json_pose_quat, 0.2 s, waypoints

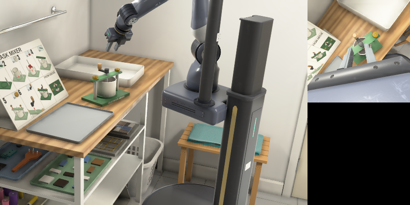R 419 224 259, 58 -15 -80, -26 -97 0, 32. Base. Camera -926 1540 769, 59 -72 -38, -76 -65 7
{"arm": {"position": [0.419, 0.224, 0.259], "rotation": [0.039, 0.940, -0.125, 0.314], "gripper": 0.032}, "base": [0.000, 0.000, 0.000]}

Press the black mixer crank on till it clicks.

{"done": true}
